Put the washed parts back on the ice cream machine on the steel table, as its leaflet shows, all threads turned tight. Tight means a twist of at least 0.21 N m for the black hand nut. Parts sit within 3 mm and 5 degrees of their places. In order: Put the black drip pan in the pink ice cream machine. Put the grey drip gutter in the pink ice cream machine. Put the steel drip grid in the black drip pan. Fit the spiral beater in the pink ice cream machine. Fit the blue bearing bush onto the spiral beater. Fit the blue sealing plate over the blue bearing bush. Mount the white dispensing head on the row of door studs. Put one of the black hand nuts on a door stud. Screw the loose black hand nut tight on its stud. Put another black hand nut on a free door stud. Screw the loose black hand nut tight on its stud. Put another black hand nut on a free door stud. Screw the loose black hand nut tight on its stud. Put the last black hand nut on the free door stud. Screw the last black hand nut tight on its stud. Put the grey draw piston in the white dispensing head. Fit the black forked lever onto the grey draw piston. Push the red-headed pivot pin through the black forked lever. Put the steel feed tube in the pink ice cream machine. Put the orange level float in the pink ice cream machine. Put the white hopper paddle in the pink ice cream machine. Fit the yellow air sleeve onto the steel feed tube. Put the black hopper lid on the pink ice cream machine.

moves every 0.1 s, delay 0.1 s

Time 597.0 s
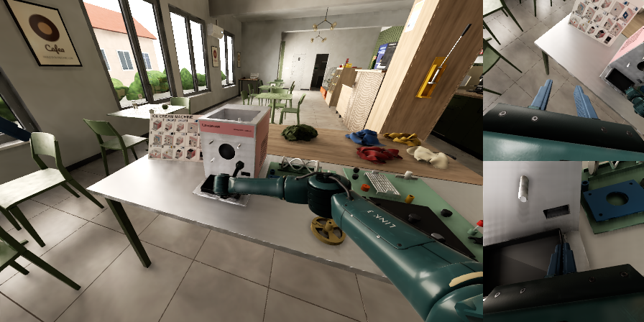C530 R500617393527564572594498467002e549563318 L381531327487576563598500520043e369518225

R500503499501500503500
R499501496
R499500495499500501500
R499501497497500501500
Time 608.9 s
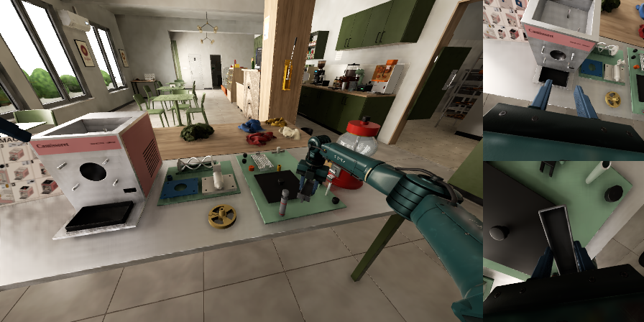C530 R570614383500600500583500445040e590558310 L381531327487576563598500520043e369518225

R500500500500500500500
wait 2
B505499500
B514496500
B525493500
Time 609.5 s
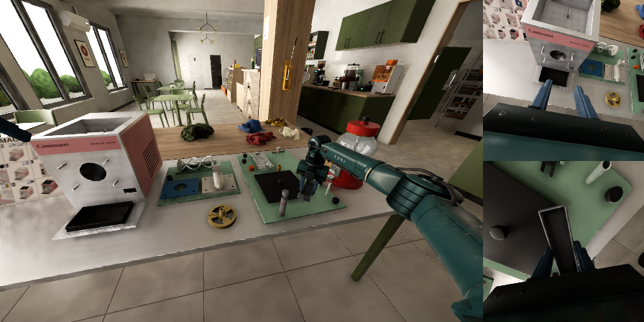C530 R570614383500600501583500445040e591558311 L381531327487576563598500520043e369518226

R500502502 B535491500
B543488500
B550486499
B556485499
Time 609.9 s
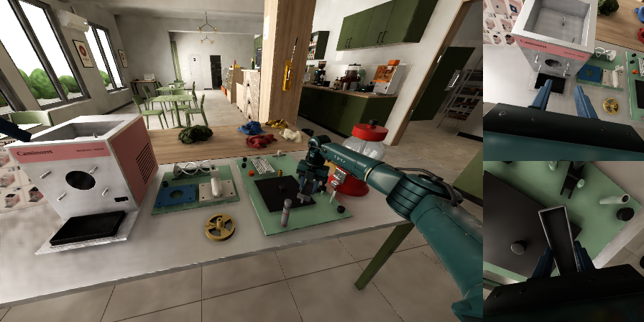C530 R570614383500600501583500445040e590558311 L381531327487576563598500520043e369518225

B560484500
B563483500
B564482499
B563483499
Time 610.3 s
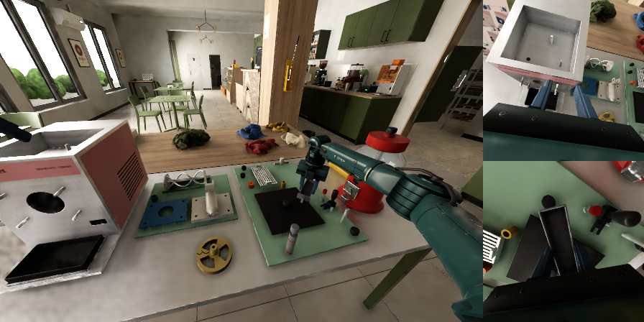C530 R570614383500600500583500445040e591558314 L381531327487576563598500520043e370518228

B561484500
B556485500
B551486500
B544488499
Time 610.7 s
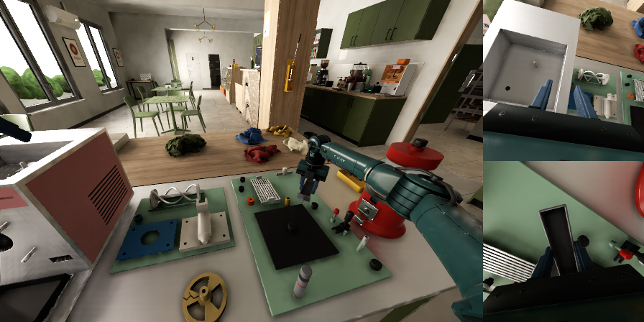C530 R570615383500600500583500445040e590558313 L381531327487577563598500520043e370518227

B537490499
B528492500
B519495500
B508498500
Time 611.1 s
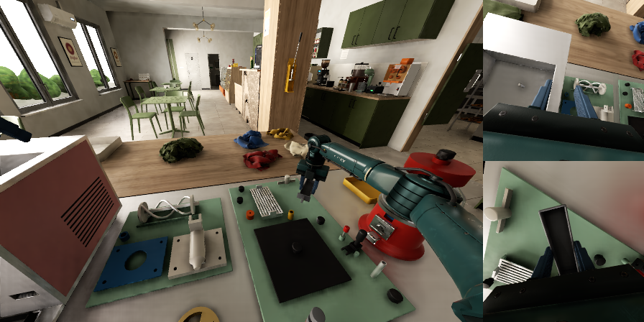C530 R570615383500600500583500445040e590558310 L381531327487577563598500520043e369518224

hold
hold
hold
hold
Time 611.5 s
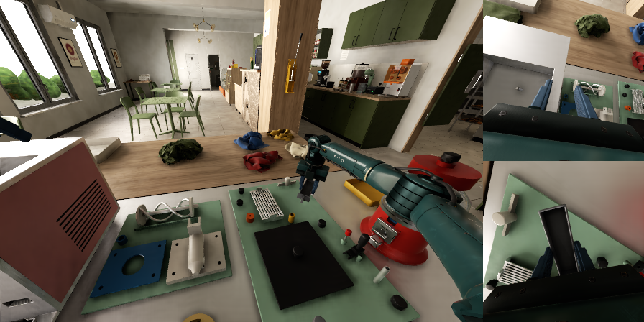C530 R570614383500600500583500445040e590558311 L381531327487576563598500520043e369518225

hold
hold
R499511500
R499522501
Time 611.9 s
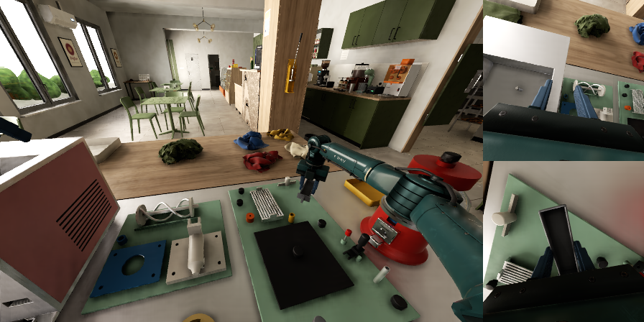C530 R570615383500600501583500445040e590559311 L381531327487576563598500520043e369518225

R499526501
R499523501
R499514500
hold
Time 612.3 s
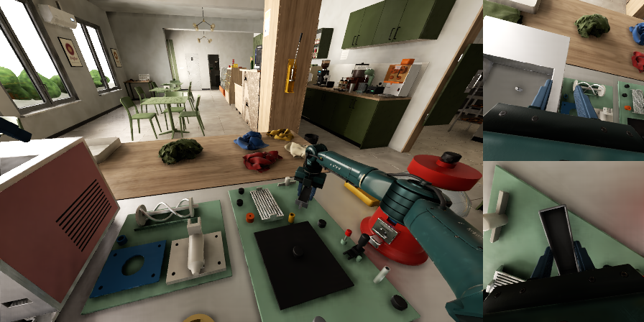C530 R570625383500600500583500445040e588563311 L381531327487576563598500520043e369518225

hold
hold
R500500500
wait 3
R500501500
R500503499
R500504499500499500500
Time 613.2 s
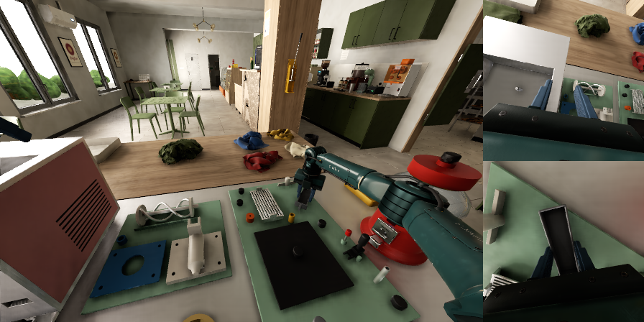C530 R570626383500600500583500445040e588563311 L381531327487576563598500520043e369518225

R500505500
R500505501
R500505500
R500504500
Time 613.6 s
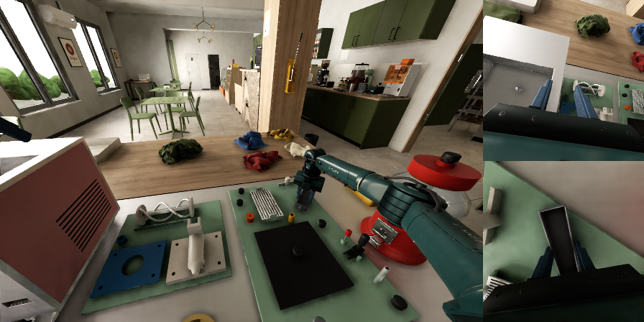C530 R570628383500600500584500446040e587564311 L381531327487576563598500520043e369518225

R500504500
R499504500
R500500500
hold
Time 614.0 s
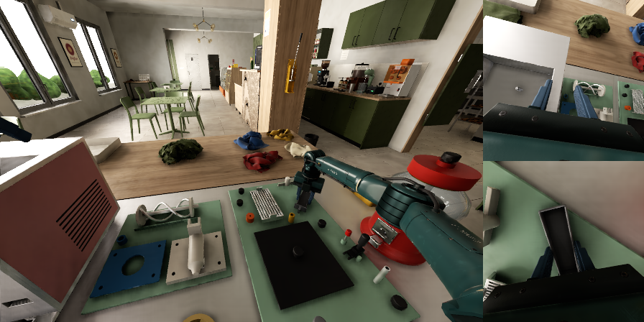C530 R570629383500600500584500446040e587564311 L381531327487576563598500520043e369518225

hold
hold
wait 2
R499500499500500500514
hold
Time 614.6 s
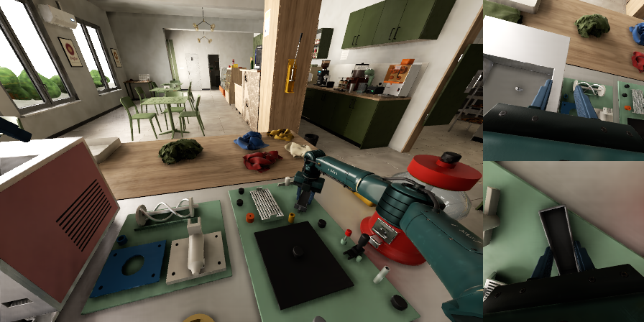C530 R570629383500600501584500446040e587564311 L381531327487576563598500520043e369518225

hold
hold
hold
hold
R501488500
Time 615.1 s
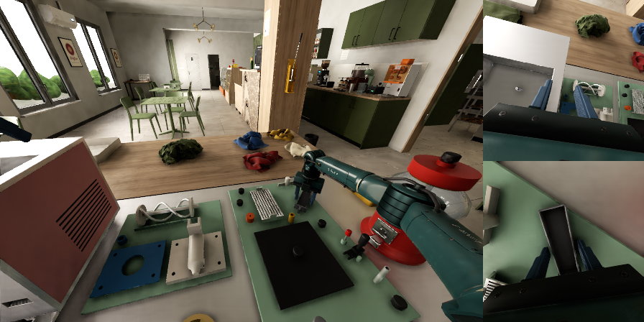C530 R570629383500600501584500446054e587564311 L381531327487576563598500520043e369518225

R501476500
R500472499501500499500
R497475497502500498492
R493481490507500495500
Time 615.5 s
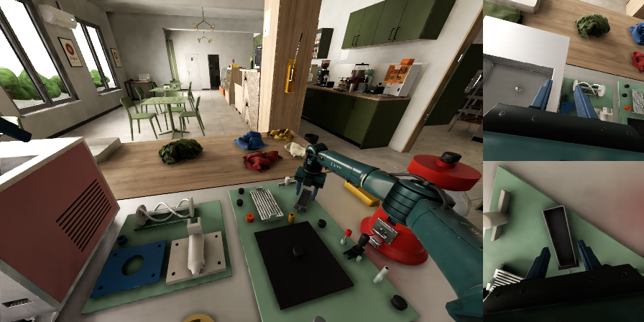C530 R570620383501600502584500446054e591560310 L381531327487576563598500520043e369518225

R489485483512500492500
R487487478514500491500
R484486475516500490492
R480484471519500488500
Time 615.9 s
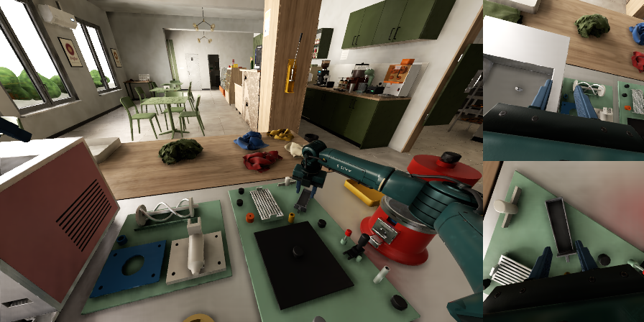C530 R565613375513597520584500445041e602558303 L381531327487576563598500520043e369518225

R477483466522500486492
R478484467523500485500
R480489471521500486500
R486501481515500490500
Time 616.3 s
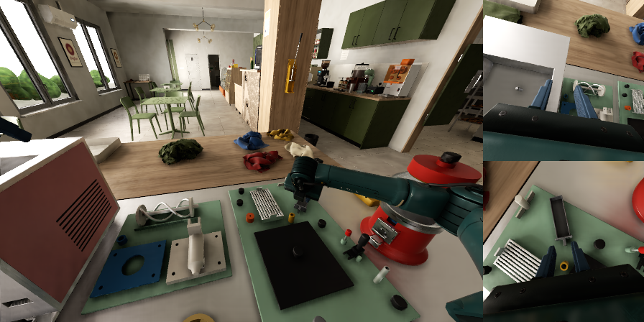C530 R556605361533580550584500445030e604559301 L381531327487576563598500520043e369518225

R494513492509500494500
R501523502504500497500
R504528507
R504518506
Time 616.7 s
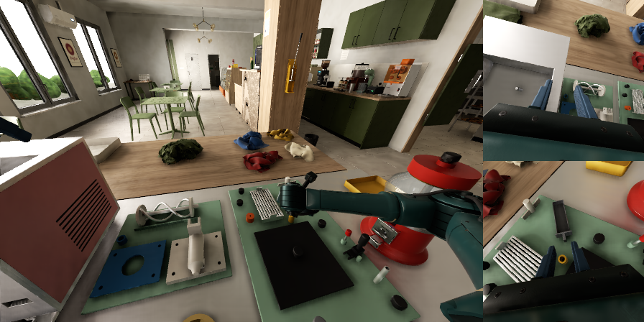C530 R554612359539570559583500445030e602564301 L381531327487576563598500520043e369518225

R501506502
hold
R500500500
hold
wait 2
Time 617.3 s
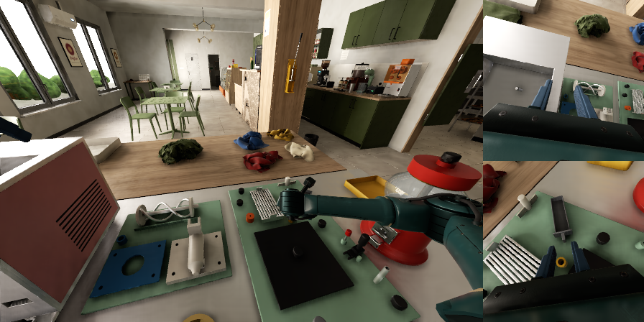C530 R554615360539570559584500445030e602564301 L381531327487576563598500520043e369518225

hold
R503507505
R507515511
R508518513501500501500
R507516512
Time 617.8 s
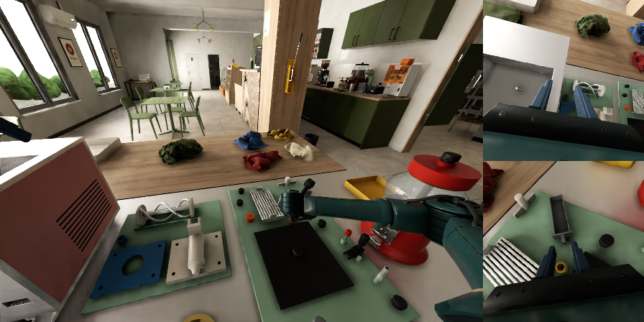C530 R557620364539570560583500445030e602566301 L381531327487576563598500520043e369518225

R506512509
R504510507
R503508506
R503508505
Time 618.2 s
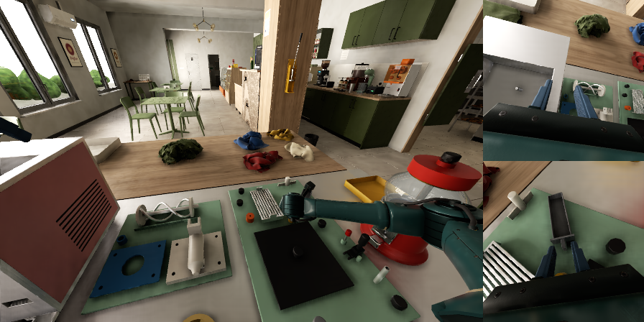C530 R559625367539570560583501445030e601567301 L381531327487576563598500520043e369518225

R503508505
R503507505
R502504503
hold
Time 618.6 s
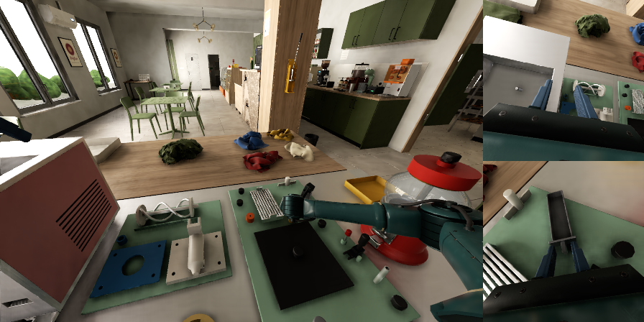C530 R560628369539570560583501445030e601568301 L381531327487576563598500520043e369518225

hold
R500500500500500500470
hold
hold
hold
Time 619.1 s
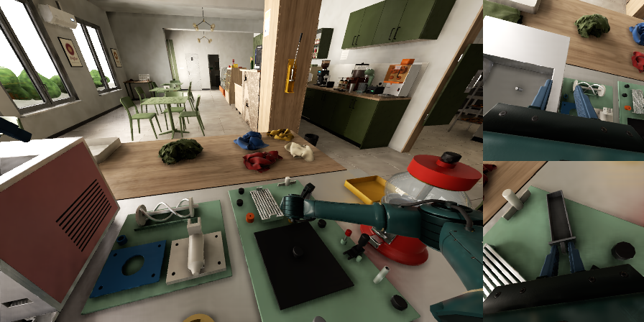C530 R560628369539570560583501445010e601568301 L381531327487576563598500520043e369518225

hold
hold
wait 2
R500488500
R499476500499499500500e505487501
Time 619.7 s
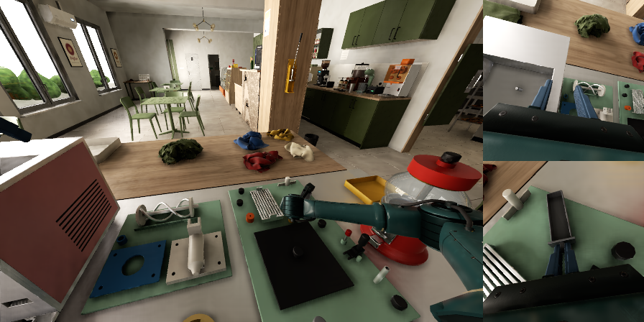C530 R560628369539570560583501445007e601567300 L381531327487576563598500520043e369518225

R496472499e504486502
R488473497498498501500e500489504
R469477493496495502500e490493510
R450479489493491502500
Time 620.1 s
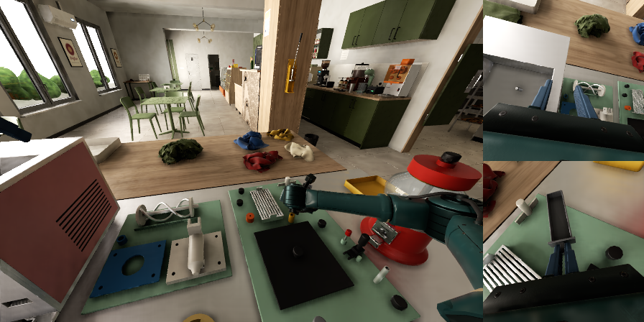C530 R556616368536572559585501447007e601562303 L381531327487576563598500520043e369518225

R441480486492490502500
R441481486492490503500
R441482486492490503500
R441482486492489503500
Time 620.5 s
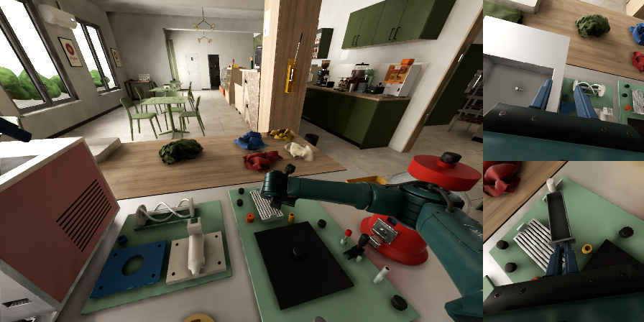C530 R527606361523581553593498463007e586562312 L381531327487576563598500520043e369518225

R442481486492489503500e462491517
R441481485492490503500
R441481485492490503500
R445482487492491503500
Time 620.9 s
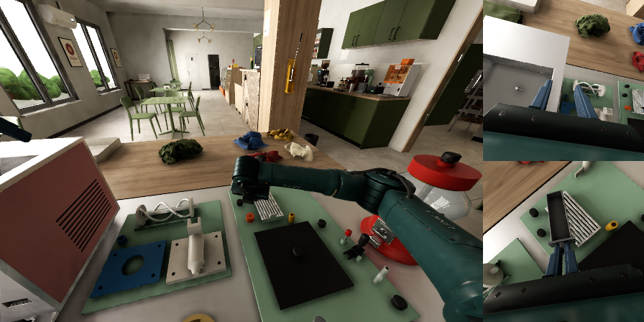C530 R505599356513588547597499476007e568558318 L381531327487576563598500520043e369518225

R466489492495494502500
R490497497
hold
hold
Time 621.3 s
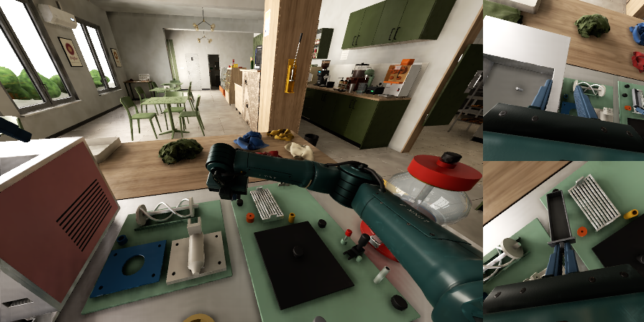C530 R492595353507591542599500484007e561557319 L381531327487576563598500520043e369518225

hold
hold
B497501500
B489504500
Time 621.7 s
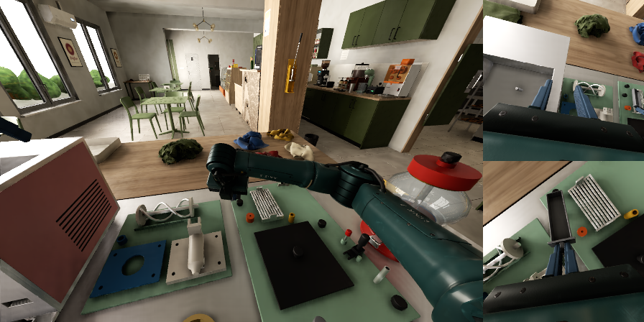C530 R492595353507591542599500484007e562557319 L381531327487576563598500520043e369518224

B477509500
B466514500
R499498498501500500500 B456518499
B450521499
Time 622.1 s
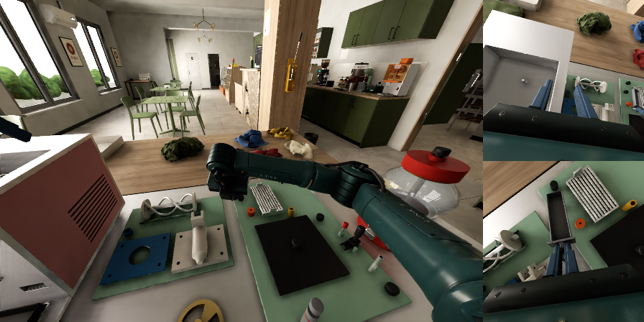C530 R492595353507591542599500483007e561557316 L381531327487577563598500520043e369518222

B445523499
B443523500
B443523500
B446522499
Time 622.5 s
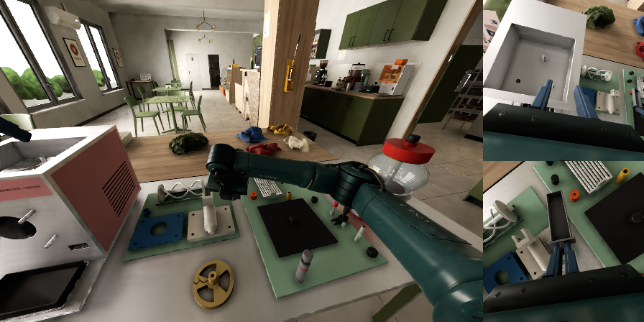C530 R492595353507590542599500484007e562557319 L381531327487576563598500520043e369518225

B452519499
B460516499
B470512500
B482508500
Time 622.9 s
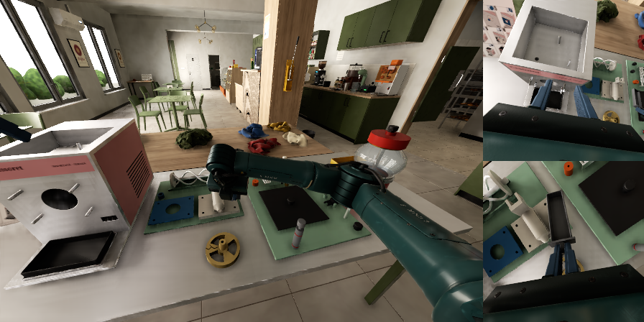C530 R492595353507590543599500484007e561557319 L381531327487576563598500520043e369518224

R501501502 B492503501
B497503507
B496507520
B491514535
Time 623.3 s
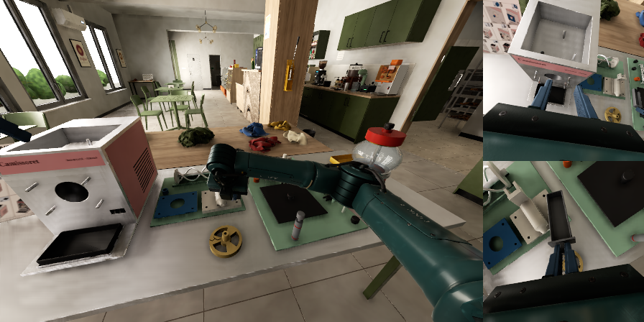C530 R492595353507590542599500483007e561557319 L381531327486577563598501520043e369518224

B486519548
B483523559
B481526566
B480527570
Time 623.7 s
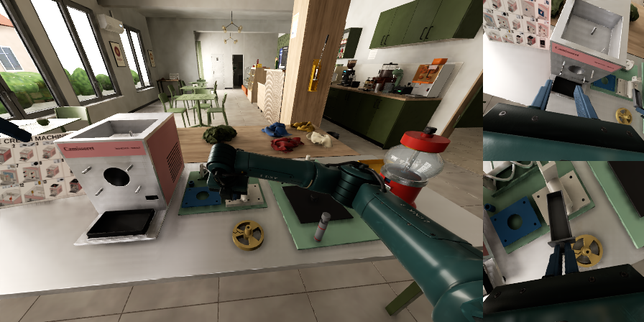C530 R492595353507590542599500484007e558557320 L381531327486576563598500520043e368518220

B479528572
B479527571
B481525566
B484522558
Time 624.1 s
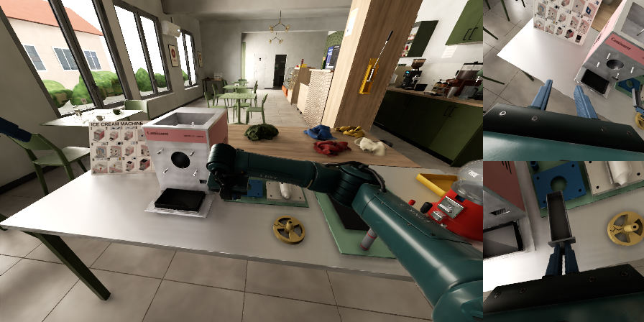C530 R493595353507590542599500483007e558557320 L381531327487576563598500520043e368518221

B487518548
B490514536
B494509523
hold
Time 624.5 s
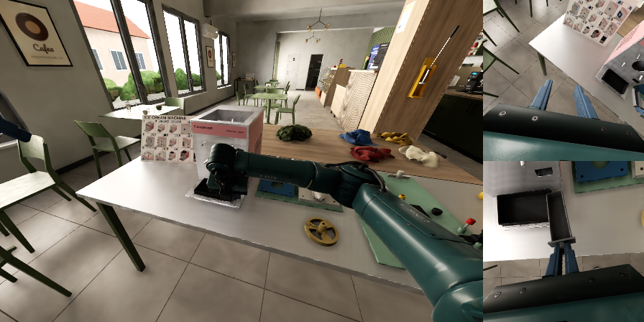C530 R493595353507590542599500483007e561557320 L381531327487576563598500520043e369518224

hold
hold
hold
hold
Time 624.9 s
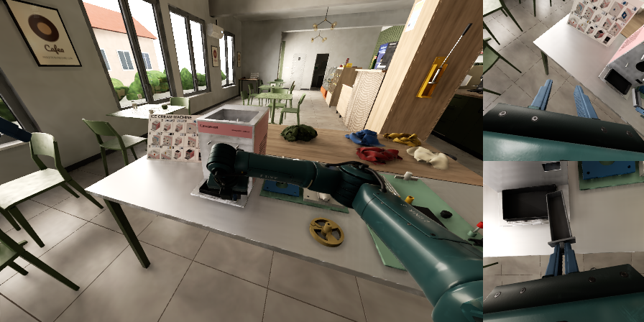C530 R493595353507590542599500483007e562557319 L381531327487576563598500520043e369518225

hold
hold
R503500511
R505500522
